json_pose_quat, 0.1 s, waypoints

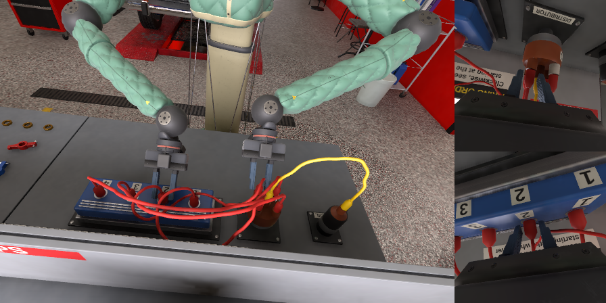R 927 104 95, 73 16 -67, -22 98 0, 35. L 842 354 148, 72 16 -67, -22 97 0, 29. Base. Camera 1222 322 642, -68 -13 -72, -28 96 10
{"right": {"position": [0.927, 0.104, 0.095], "rotation": [0.405, -0.102, 0.907, 0.044], "gripper": 0.035}, "left": {"position": [0.842, 0.354, 0.148], "rotation": [0.402, -0.104, 0.909, 0.044], "gripper": 0.029}, "base": [0.000, 0.000, 0.000]}

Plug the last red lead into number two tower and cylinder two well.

{"right": {"position": [0.898, 0.096, 0.115], "rotation": [0.408, -0.100, 0.906, 0.047]}, "left": {"position": [0.814, 0.345, 0.168], "rotation": [0.399, -0.102, 0.910, 0.046]}}
